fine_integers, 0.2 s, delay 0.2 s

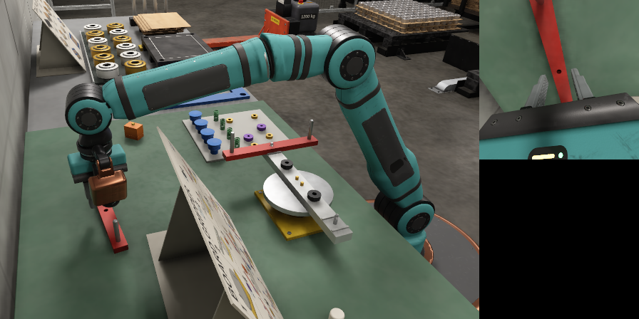R 923 -73 39, 0 0 -100, -99 -10 0, 44. Base. Camera 942 716 632, -34 -77 -54, -92 38 4
92278,-7267,3900,-23333,21026,-1,4366,0,0,0

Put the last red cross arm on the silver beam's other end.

92335,-7246,1322,-23335,21028,3,4366,-3,-2,-1
